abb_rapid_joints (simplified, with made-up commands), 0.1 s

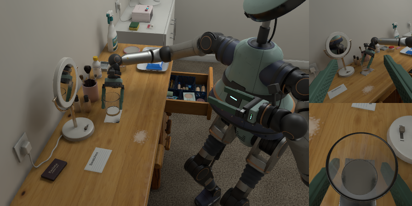R joints 17 58 -3 78 -86 74 -59, 496 -421 66, 46 52 -72, 74 -67 -2, 75. L joints 42 38 -1 117 -65 73 -29, 393 118 412, 15 -99 -7, -99 -14 -9, 80. Torso joints 316. Camera 989 567 939, -48 -63 -62, -80 60 1
T_ROB_R: MoveAbsJ [16.5,58.0,-2.7,78.2,-86.1,74.2,-58.8], v10, fine, tool0;
T_ROB_R: g_MoveTo 75.3;
T_ROB_L: MoveAbsJ [41.9,38.2,-0.7,116.8,-65.1,73.2,-28.8], v10, fine, tool0;
T_ROB_L: g_MoveTo 80.0;
Set_torso [316.0];

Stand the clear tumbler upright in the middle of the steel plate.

T_ROB_R: MoveAbsJ [17.7,57.6,-3.5,77.6,-86.3,74.7,-59.8], v50, fine, tool0;
T_ROB_R: g_MoveTo 70.5;
T_ROB_L: MoveAbsJ [41.8,38.2,-0.6,116.8,-65.0,73.3,-28.9], v10, fine, tool0;
